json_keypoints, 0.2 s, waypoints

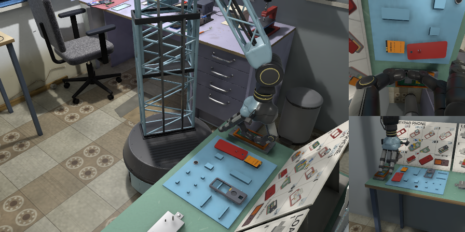R 698 125 62, 0 -1 -100, -81 -58 0, 3, tips 0 -15 158, 30 115 165, 0 11 160, -30 115 165. Camera 1421 -355 798, -77 20 -61, 26 97 0
{"arm": {"points": [697.4, 126.7, 181.7, 707.1, 131.9, 61.7, 688.6, 118.6, 61.8], "thumb": [0.0, -15.2, 158.0], "index": [30.3, 115.0, 165.2], "middle": [0.0, 10.9, 160.0], "ring": [-30.3, 115.5, 164.7]}}

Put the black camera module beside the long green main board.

{"arm": {"points": [682.6, 163.3, 172.6, 690.9, 167.8, 52.5, 674.7, 156.1, 52.6], "thumb": [0.0, -13.2, 157.0], "index": [30.3, 120.2, 160.2], "middle": [0.0, 8.0, 159.1], "ring": [-30.3, 115.3, 164.8]}}
